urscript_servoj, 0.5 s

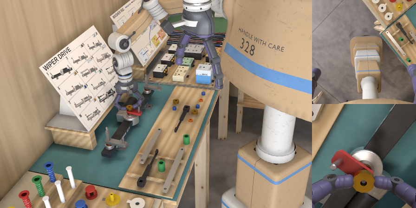R joints 37 75 -70 80 -57 -7 109, 258 -564 75, -1 0 -100, 95 -32 0, 24, tips 0 -21 129, 0 19 130. L joints 152 -12 -125 78 -50 69 -84, 347 21 527, 0 0 -100, 0 -100 0, 126, tips 0 75 146, 0 -74 147. Torso joints 720. Base. Camera 802 607 915, -42 -73 -54, -84 54 -7
servoj([0.6510, 1.3060, -1.2148, 1.3920, -1.0012, -0.1197, 1.9047]) # right
rq_move(207) # right
set_thumb([0.000, -0.021, 0.129]) # right
set_index([0.000, 0.019, 0.130]) # right
servoj([2.6569, -0.2081, -2.1819, 1.3663, -0.8706, 1.1990, -1.4610]) # left
rq_move(0) # left
set_thumb([0.000, 0.075, 0.146]) # left
set_index([0.000, -0.074, 0.147]) # left
set_torso([0.720])
set_base([0.000, 0.000, 0.0000])

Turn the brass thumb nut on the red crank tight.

servoj([0.6679, 1.3123, -1.2412, 1.4035, -0.9899, -0.1177, 1.6605]) # right
rq_move(186) # right
set_thumb([0.000, -0.027, 0.129]) # right
set_index([0.000, 0.025, 0.130]) # right
servoj([2.6557, -0.2088, -2.1827, 1.3650, -0.8703, 1.1994, -1.4612]) # left
